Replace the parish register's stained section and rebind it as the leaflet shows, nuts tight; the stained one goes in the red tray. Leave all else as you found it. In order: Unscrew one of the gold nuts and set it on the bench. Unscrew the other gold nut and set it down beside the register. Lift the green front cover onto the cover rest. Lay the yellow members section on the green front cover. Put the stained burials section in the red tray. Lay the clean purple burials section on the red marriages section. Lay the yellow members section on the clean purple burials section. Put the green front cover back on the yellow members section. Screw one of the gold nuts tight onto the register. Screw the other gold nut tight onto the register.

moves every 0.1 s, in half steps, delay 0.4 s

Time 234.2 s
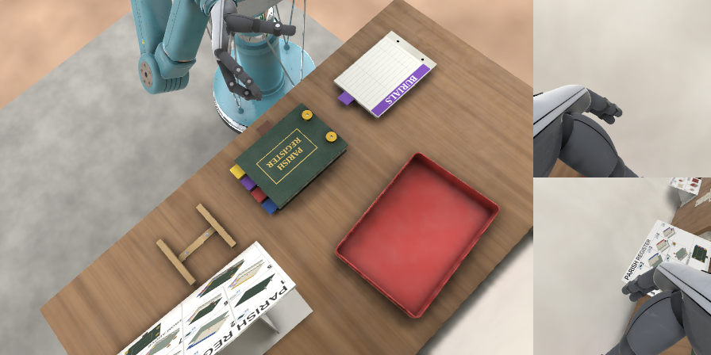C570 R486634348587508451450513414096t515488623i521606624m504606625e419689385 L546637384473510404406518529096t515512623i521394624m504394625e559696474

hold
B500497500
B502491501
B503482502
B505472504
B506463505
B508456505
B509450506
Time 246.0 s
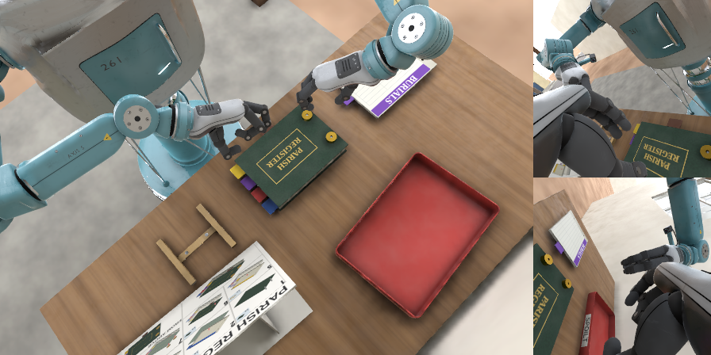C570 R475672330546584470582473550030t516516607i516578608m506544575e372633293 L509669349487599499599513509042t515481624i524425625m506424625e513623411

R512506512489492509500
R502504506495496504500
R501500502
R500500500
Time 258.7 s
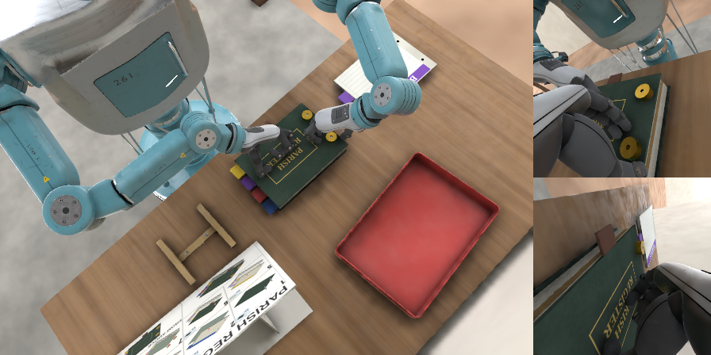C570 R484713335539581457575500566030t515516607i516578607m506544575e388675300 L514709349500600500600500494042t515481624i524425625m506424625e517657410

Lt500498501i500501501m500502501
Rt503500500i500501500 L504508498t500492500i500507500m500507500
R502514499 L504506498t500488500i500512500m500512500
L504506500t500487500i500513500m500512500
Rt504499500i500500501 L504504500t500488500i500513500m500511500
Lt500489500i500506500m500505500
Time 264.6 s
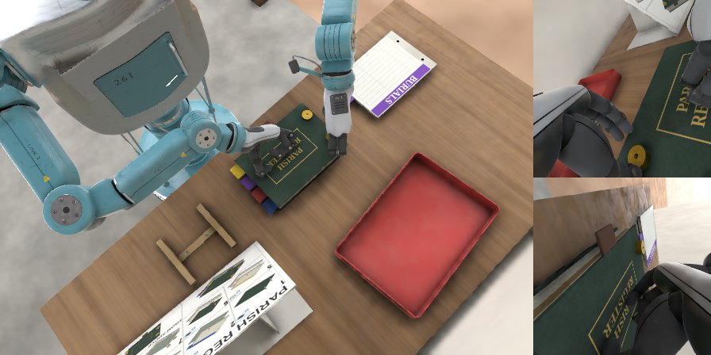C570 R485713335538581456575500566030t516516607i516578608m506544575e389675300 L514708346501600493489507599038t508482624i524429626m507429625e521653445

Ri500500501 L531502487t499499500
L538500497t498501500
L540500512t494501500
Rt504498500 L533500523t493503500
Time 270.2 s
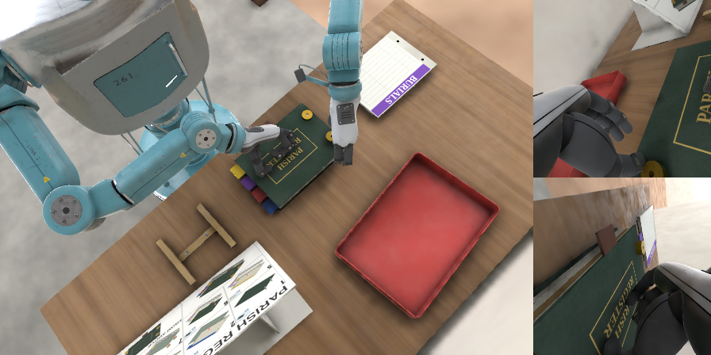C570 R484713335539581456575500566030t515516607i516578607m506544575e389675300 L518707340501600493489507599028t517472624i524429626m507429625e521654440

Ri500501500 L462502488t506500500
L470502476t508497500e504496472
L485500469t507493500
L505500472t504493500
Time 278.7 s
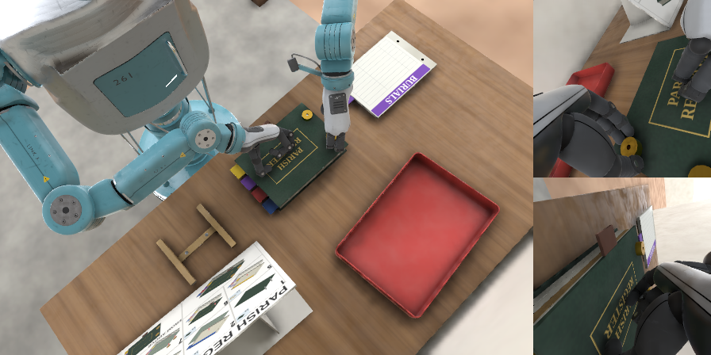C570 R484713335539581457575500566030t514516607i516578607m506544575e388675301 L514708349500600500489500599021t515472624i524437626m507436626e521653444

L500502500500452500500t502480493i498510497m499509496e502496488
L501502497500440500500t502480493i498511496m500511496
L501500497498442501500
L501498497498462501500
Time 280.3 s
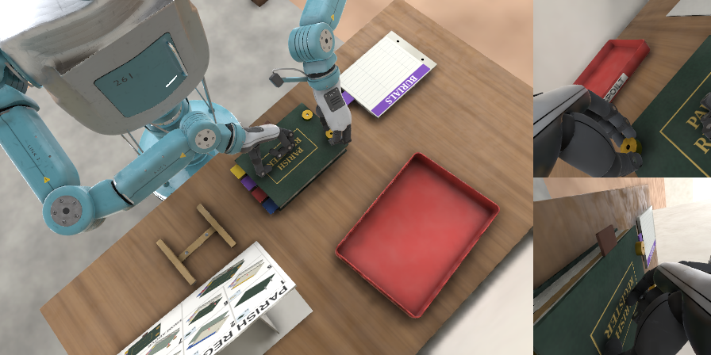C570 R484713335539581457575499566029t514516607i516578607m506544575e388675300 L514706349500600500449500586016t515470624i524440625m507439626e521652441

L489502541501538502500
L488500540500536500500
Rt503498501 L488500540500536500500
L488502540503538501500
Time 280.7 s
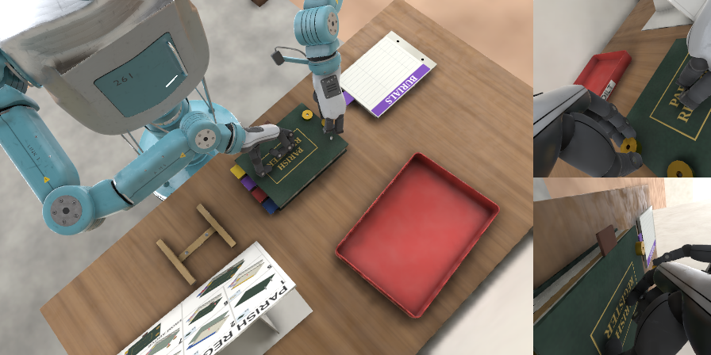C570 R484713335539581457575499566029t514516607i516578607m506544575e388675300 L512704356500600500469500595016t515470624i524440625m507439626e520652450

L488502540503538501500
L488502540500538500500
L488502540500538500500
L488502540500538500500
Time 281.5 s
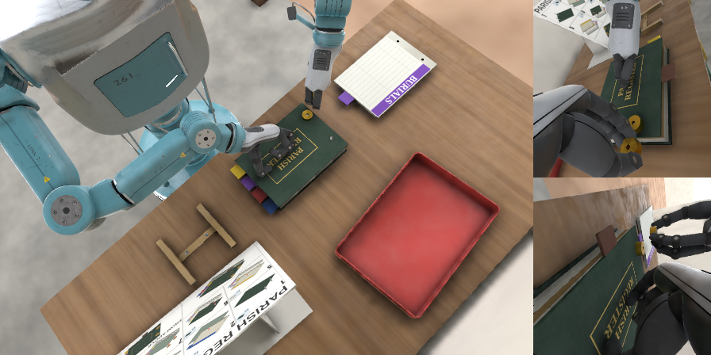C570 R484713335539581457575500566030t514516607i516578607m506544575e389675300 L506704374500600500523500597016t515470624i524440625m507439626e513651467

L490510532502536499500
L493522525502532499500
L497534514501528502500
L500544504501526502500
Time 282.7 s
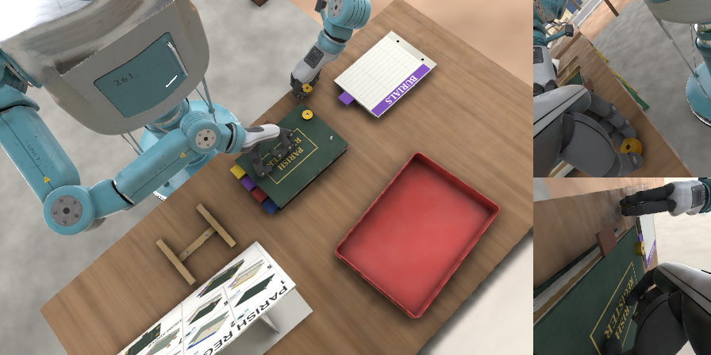C570 R484713335539581457575500566030t514516607i516578607m506544575e389675300 L502718387500600500577500564016t515470624i524440625m507439626e513653468

Lt500495499i500502499m500503499
Lt500501500i500499500m500499500
Lt500501500i500499500
Lt500501500i499498500m500498500
Lt500502500i500498500m500497500
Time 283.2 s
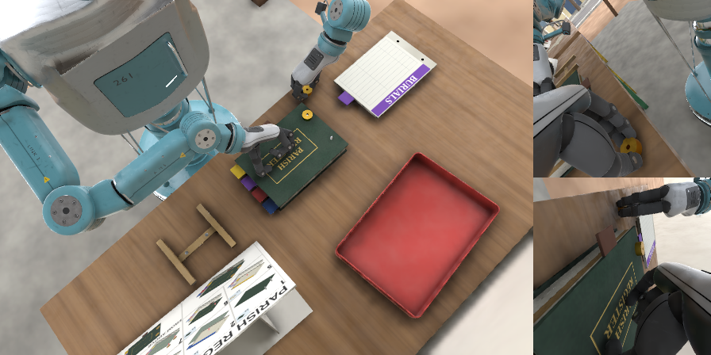C570 R484713335539581457575499566030t514516607i516578608m506544575e388675300 L502719387500600500577500564016t515470624i524440625m507439626e513654468

Lt500505500i500492500m500492500
Lt500512500i500486500m500486500
Lt500514499i500488500m500485499
Ri500503501 Lt500512499i500494500m499488499
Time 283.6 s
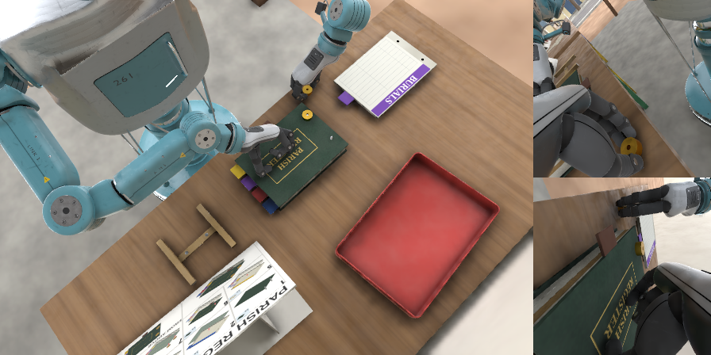C570 R484713335539581457575499566030t514516607i516578608m506544575e388675300 L502719387500600500577500564020t515473625i524438626m507438626e513654468

Lt500502500i500498500m499495500
Lt500496501m500502501
Lm500505501
Li500499500
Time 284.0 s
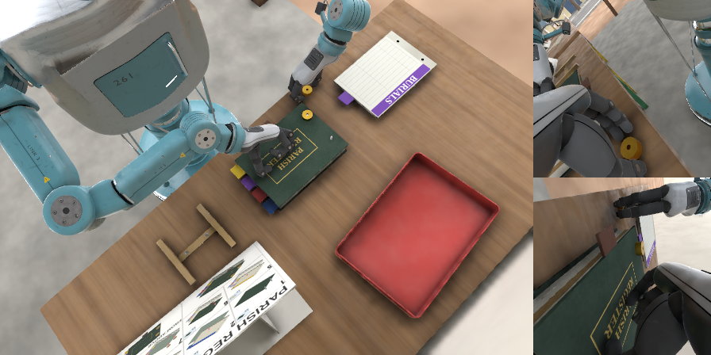C570 R484713335539581457575499566030t514516607i516578608m506544575e388675300 L502719387500600500577500564042t515482624i524426626m507425625e513654468

L500498500t500497500i500501500m500501500
L502484499t500493499i499503500m500502499
L502464499t500500499i500501500m500501500
L502448499t500501500i500499500
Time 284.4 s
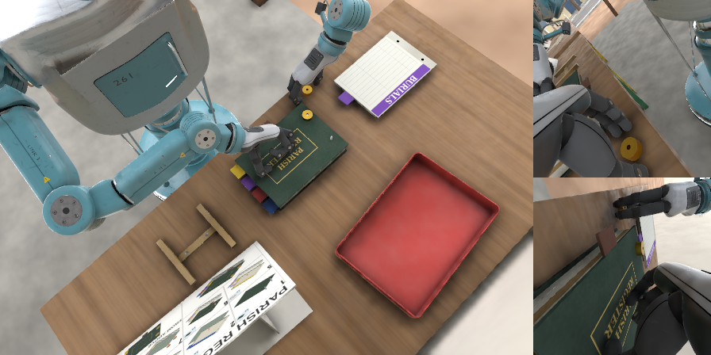C570 R484713335539581457575499566030t514516607i516578607m506544575e388675300 L502719387500600500577500564045t515483625i524425625m506422626e513654468

Ri500502501 L501442497500502500500
L501448491500508500500
L500460480500518500500e516488471
L500478470500526500500
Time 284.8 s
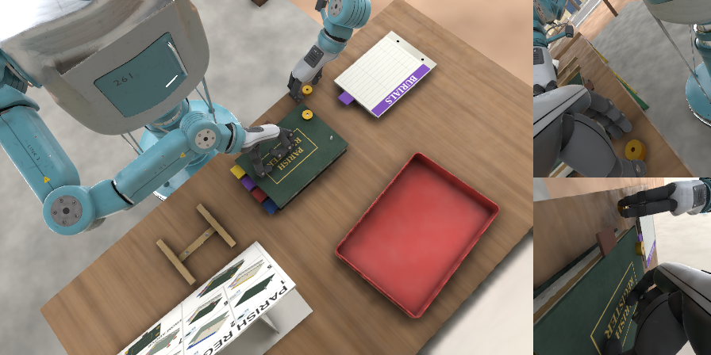C570 R484713335539581457575499566030t514516607i516578607m506544575e388675300 L502715387500600500577500564038t515479624i523426625m506425625e513653468

L502492462500532500500
L502502462501534502500
L502502462501534502500
L499500461500534500500
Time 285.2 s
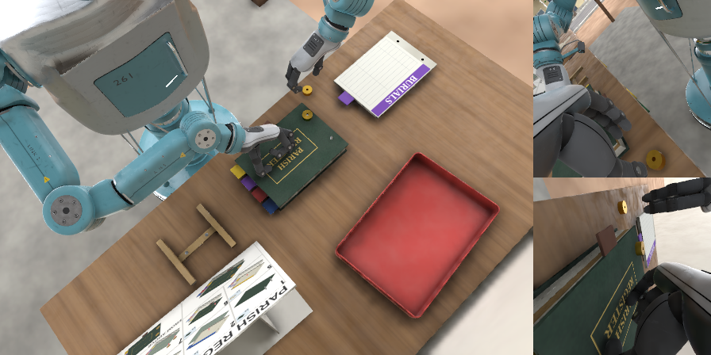C570 R484713335539581457575499566030t514516607i516578607m506544575e388675300 L501705385500600500581500559042t515481625i524425626m506425626e514651466

L499500461500534500500
L500500463500534500500
L500500463500534500500
L500500463499534498500
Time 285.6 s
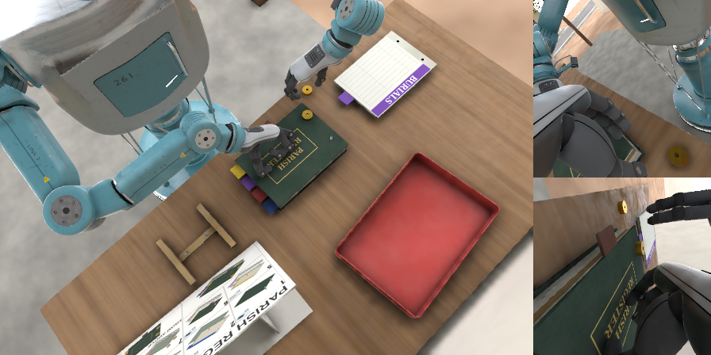C570 R484713335539581457575499566030t514516607i516578607m506544575e388675300 L502703378499600500593500538042t515481625i524425626m506425626e519651453

L500502465499530498500
Rt503498501 L502502473500522500500
L501502482500516500500
L501500491
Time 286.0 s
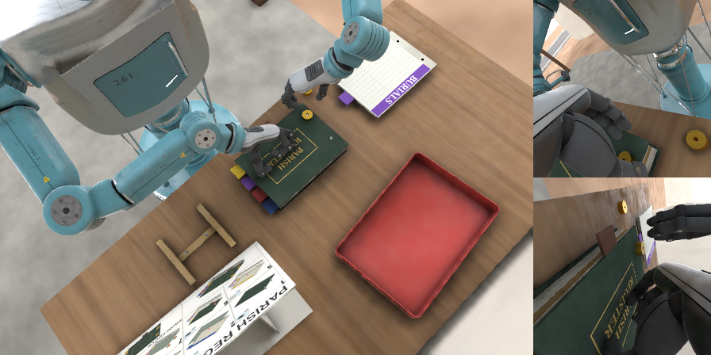C570 R484713335539581457575499566030t514516607i516578607m506544575e388675300 L501703370499600500599501513042t515481625i524425626m506425626e521651439

hold
L502500499500500500500
hold
L499504498t500497500i500503500m500503500
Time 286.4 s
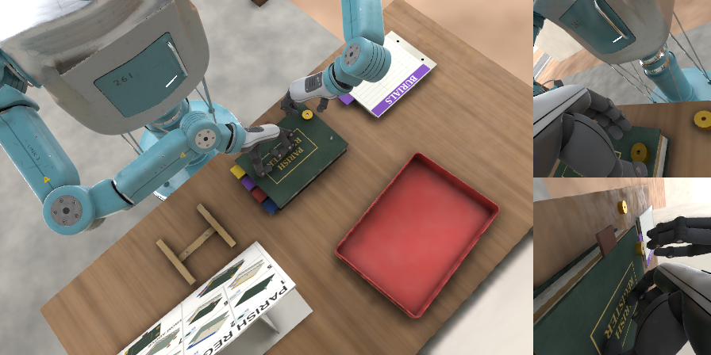C570 R484713335539581457575499566030t514516607i516578607m506544575e388675300 L501703364500600500600500495042t515481625i524425626m506425626e521652429

L499516498t500491500i500509500m500509500
L502528499t500488500i500512500m500513500e499504498
L504530498t500488500i500513500m500513500
L502526499t500494500i500506500m500505500
L500516500t500494498i499504499m500503498
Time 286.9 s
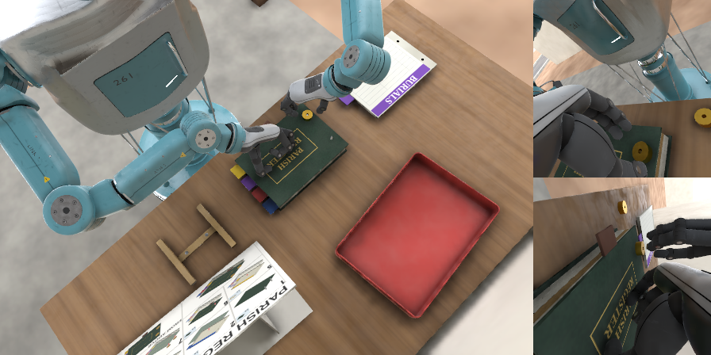C570 R484713335539581457575500566030t514516607i516578607m506544575e388675300 L501704364500600500600500494039t515480625i524426626m506426626e521652428

Lt501493497
Lt502489497i499506498m500504498
L502504499t503488497m500504499
Lt503487497i499506498m500505499
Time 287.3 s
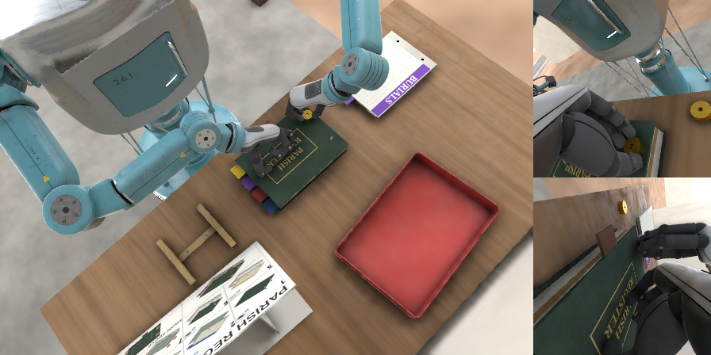C570 R484713335539581457575499566030t514516607i516578607m506544575e388675301 L501709363500600500600500494018t514471625i524437626m506438626e521653428

Lt503487497i499507498
Lt503486496i499508498m500505498
Lt503485496m500506498
Lt504484496i498509498
Lt504483495
Lt504482495i498509497m499507498
L501504502t504481494i498510496m499507497
L501504502500496500500t504480494m499508497
L503504501500478500500t505478493i498511497
L503504501502456499500
L501504502502432499500t505477492i498512496m500508496
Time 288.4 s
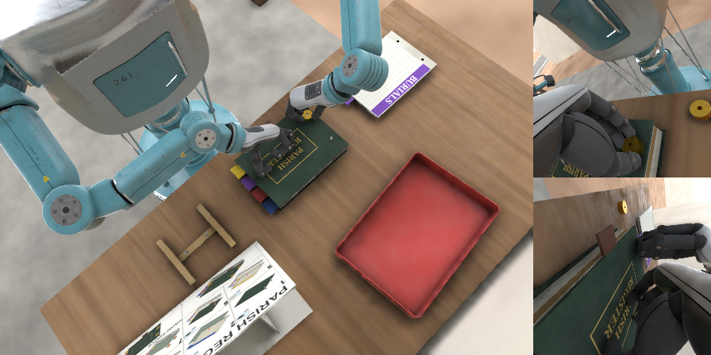C570 R484713335539581457575500566030t514516607i516578607m506544575e388675301 L501709363500600500600500494016t514469624i524438626m506440625e521653427

L501506502500416500500e498494577
L501506502498408501500t506475491i498513495m500509496
L501504502501406502500
L499504503501406502500t506473490i498514495m500510496
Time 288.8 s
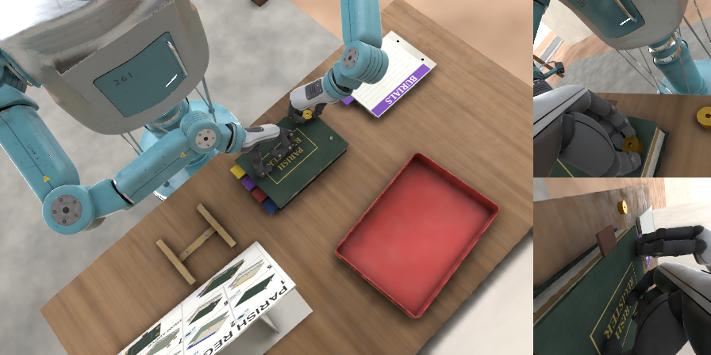C570 R484713335539581457575499566030t514516607i516578607m506544575e388675301 L501709363501600500599499516015t514469624i524438626m506440625e521654432

L499504503500408500500t506472489
L498506501498412501500
L496506502499416503500t507470488i497515494m499512495
L496504502499424503500
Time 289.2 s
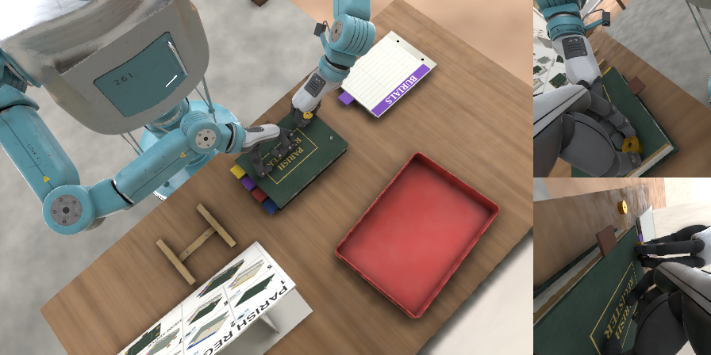C570 R484713335539581457575499566030t514516607i516578607m506544575e388675301 L502709364501600501568499573015t514469624i524438625m506440625e520652447

Rt503499501 L496504500499436503500t507469486i496516494m499512494e499496503
L497504497498460501500t508467486m499512494
L497504497
hold
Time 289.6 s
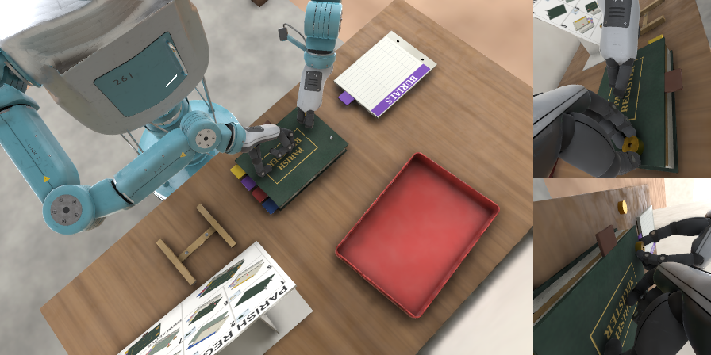C570 R484713335539581457575500566030t514516607i516578607m506544575e388675301 L502709364501600501512499599014t514469624i525439625m506440625e518652457

L497504497501500502500
hold
Ri500502502
Lt507471489i498515495m500510496
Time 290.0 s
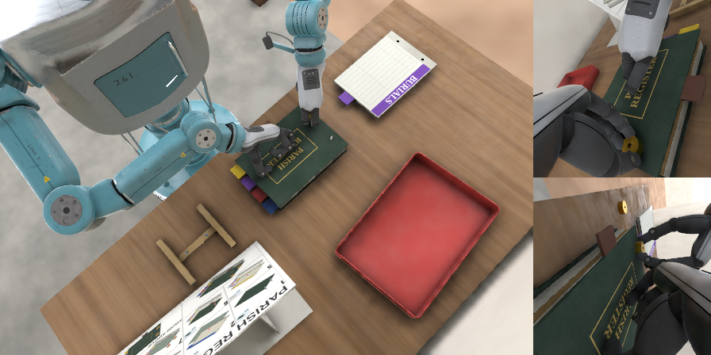C570 R484713335539581457575500566030t514516607i516578607m506544575e389675300 L502709364501600500489500599014t514469624i523438625m505441624e517651458

L498502496t503487496i499506498m500504498
L498500496t500501500i500499500m500499500
L499498492494500500500t500501500i500499500m500499500
Ri500502501 L497496488487500499500t500501500i500498500m500498500
L490496480488500498500t501500499i500497500m500497500
L478498473493500499500t502501499i500495500m500495500
L476498464t504501499i500492500m500491500
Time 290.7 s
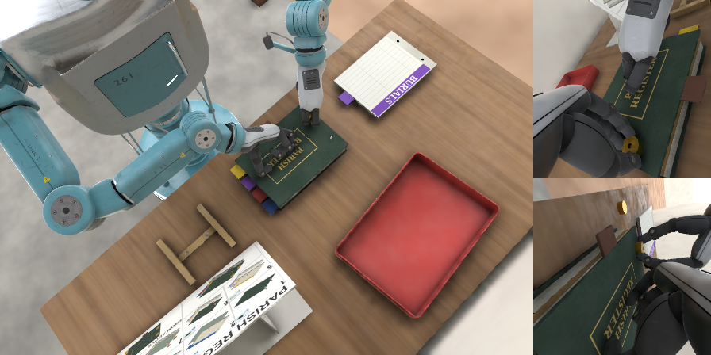C570 R484713335539581457575499566030t514516607i516578608m506544575e388675300 L502709364500600500489500599016t514470624i523438625m505440625e517651458

L485500465t505496499i501494500m501492501
L506500467t503494499
Rt502500501 L522500475t501495499
L531500487t499498500m501499500
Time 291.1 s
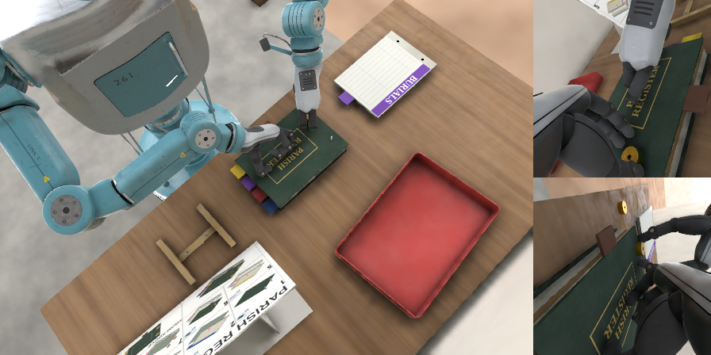C570 R484713335539581457575499566030t514516607i516578608m506544575e388675300 L499708361501600494489506599031t511482625i523435625m505437625e518652457

L540500498
L541500511t494501500
L531502522
L514502529t495505501
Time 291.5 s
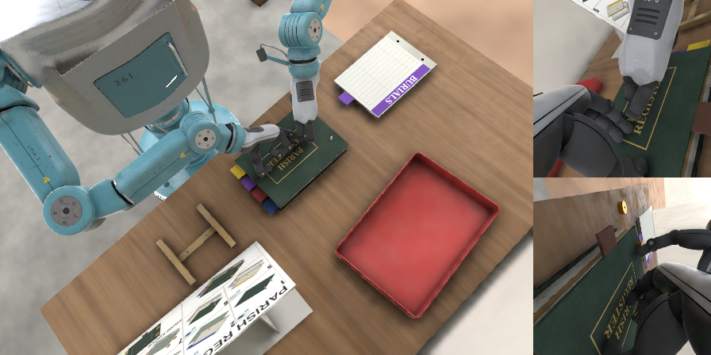C570 R484713335539581457575499566030t514516607i516578608m506544575e388675300 L499708354501600493489507599034t518478624i524429625m506430625e520652450

L498502527t499502501
Rt502499501i500501501 L483500520
L471500512t502500500
L461502501
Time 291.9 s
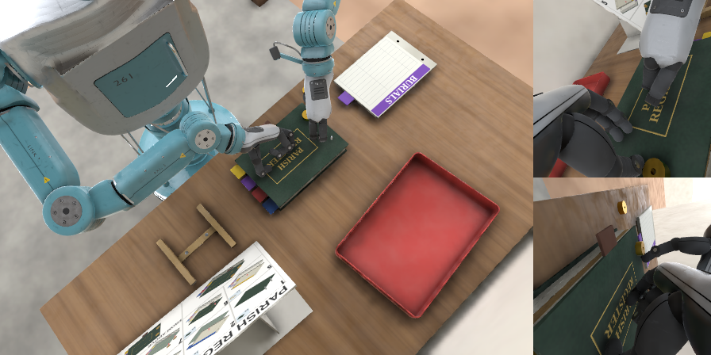C570 R484713335539581457575499566030t514516607i516578608m506544575e388675300 L506708356501600493489507599032t515476624i524429625m507429625e519652454

L460502488t507500500
L468502476t509496500
L484500468t508492500
L505500470t504491499
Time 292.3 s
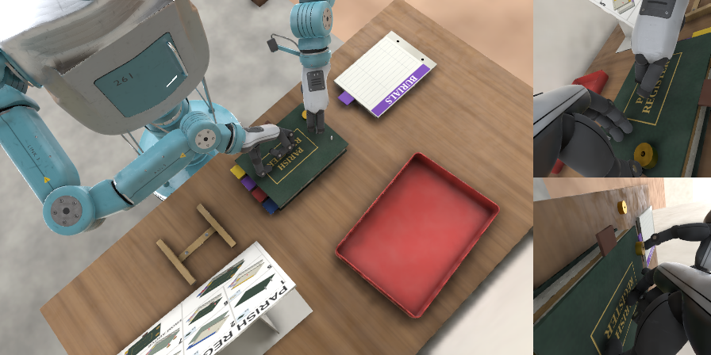C570 R484713335539581457575499566030t514516607i516578608m506544575e388675300 L504708361502600493489507599034t510478624i524429625m507429625e517652458

L520500476t500497500e505492481
Rt503499501 L531500487t498500500
L538500497t497501500
L540502512t495502500
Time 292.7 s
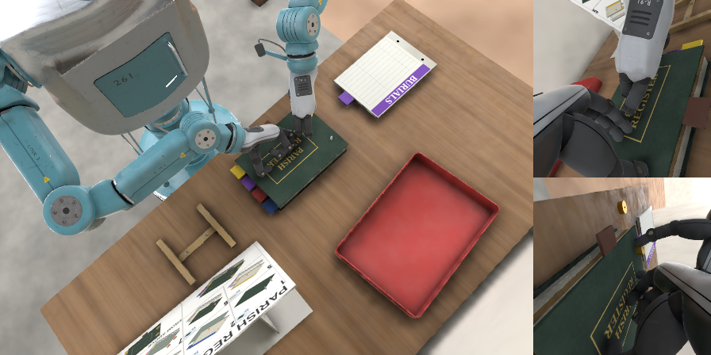C570 R484713335539581457575499566030t514516607i516578608m506544575e388675300 L497708357501600493489507599036t517480625i524429625m507429625e519652453

L531502522t495503500
L516504528t495506501
L499502529t498503500
L481502521t500501500
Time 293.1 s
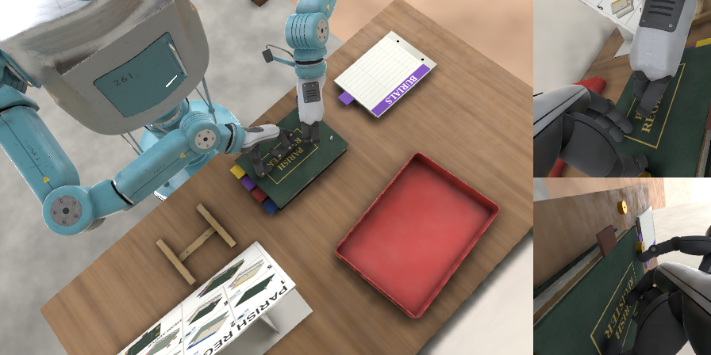C570 R484713335539581457575499566030t514516607i516578608m506544575e388675300 L503708354501600493489507599031t519475624i524429625m507429625e519651451

Ri501500501 L468500511t501500500
L463500500t503500500
Rt503499501 L460500488t507499501
L468502476t509495500
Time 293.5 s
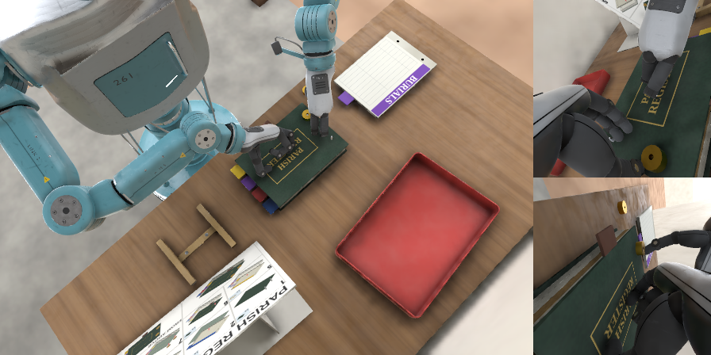C570 R484713335539581457575499566030t514516607i516578608m506544575e388675300 L506708359501600493489507599034t514478624i524429625m507429625e518651457

L484502468t508492500
Ri500501500 L505500470t504491499
Rt502499501 L520500476t500497500
L534500488t497500500
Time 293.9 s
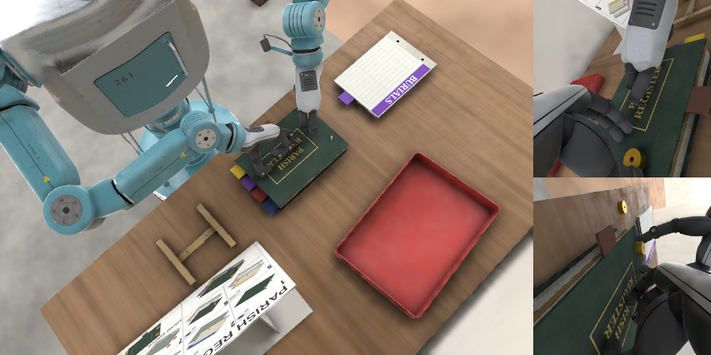C570 R485713335539581457575499566030t515516607i516578608m506544575e388675300 L499708360501600493489507599041t511484625i524429625m507429625e518652457

Ri500500501 L539500499t497502500
L537502510t496503500
L530504520
L516504528t496506501
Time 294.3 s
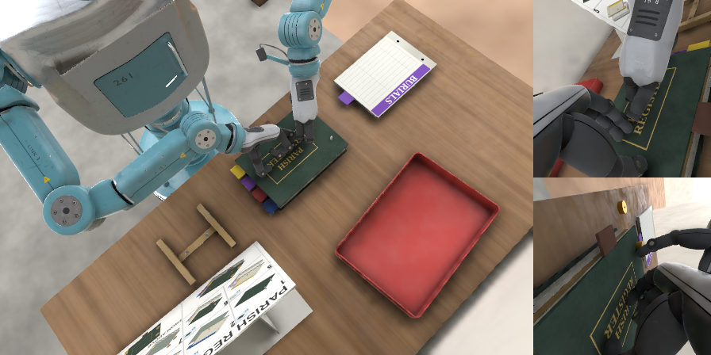C570 R484713335539581457575499566030t514516607i516578607m506544575e388675300 L499708354501600493489507599032t518476624i524429625m507429625e519652450

L497500529
L481500521t500501500
L470502511
L463502500t503500500
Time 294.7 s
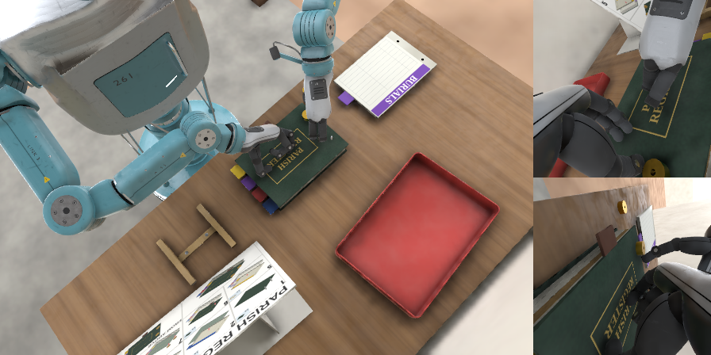C570 R484713335539581457575499566030t514516607i516578607m506544575e388675300 L506708356501600493489507599031t516475624i524429625m507429625e519652454

L460500488t506499500e508494477
L468500476t509496500
L484500468t508492500
L505502470t504491499
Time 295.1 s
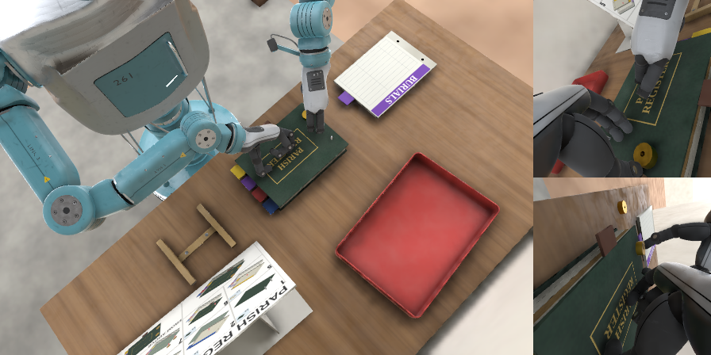C570 R485713335539581457575499566030t514516607i516578607m506544575e388675300 L503708361502600493489507599035t510479624i524429625m507429625e517652458

L520502476t500496500
Rt503499501 L531500487t498500500
L539500499t497501500
L538500512t496502500
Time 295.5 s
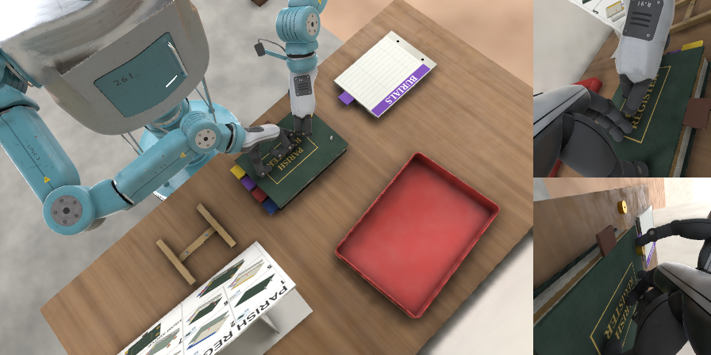C570 R484713335539581457575499566030t514516607i516578608m506544575e388675300 L497708357501600493489507599036t517480625i524429625m507429625e519651453

L531502522t496504500
L515502526t496506501
L498502527
L481502523t500501500
